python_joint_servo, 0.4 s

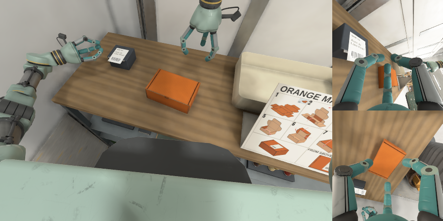R joints 112 15 -115 78 -92 92 49, 560 -67 1124, 0 0 -100, -94 34 0, 75, tips 0 -46 146, 40 23 147, -39 23 147. L joints 42 45 -26 49 -65 74 -107, 657 377 1034, 65 -75 -11, 14 -3 99, 18, tips 0 17 146, 14 -9 147, -15 -9 146. Torso joints 459. Base. Head 5 60. Camera 94 9 1478, 50 5 -87, 9 -100 0
right.servo_j([1.963, 0.256, -2.000, 1.370, -1.607, 1.606, 0.852])
right.gripper.move(0.075)
right.move_thumb(0.000, -0.046, 0.146)
right.move_index(0.040, 0.023, 0.147)
right.move_middle(-0.039, 0.023, 0.147)
left.servo_j([0.725, 0.792, -0.458, 0.857, -1.131, 1.284, -1.873])
left.gripper.move(0.018)
left.move_thumb(0.000, 0.017, 0.146)
left.move_index(0.014, -0.009, 0.147)
left.move_middle(-0.015, -0.009, 0.146)
torso.move(0.459)
base.move(0.000, 0.000, 0.000)
head.move(0.095, 1.044)

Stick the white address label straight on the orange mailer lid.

right.servo_j([1.959, 0.253, -2.018, 1.374, -1.594, 1.579, 0.863])
right.gripper.move(0.076)
right.move_middle(-0.040, 0.023, 0.147)
left.servo_j([0.722, 0.777, -0.443, 0.832, -1.149, 1.303, -1.895])
left.move_index(0.015, -0.008, 0.147)
left.move_middle(-0.014, -0.009, 0.146)
torso.move(0.429)
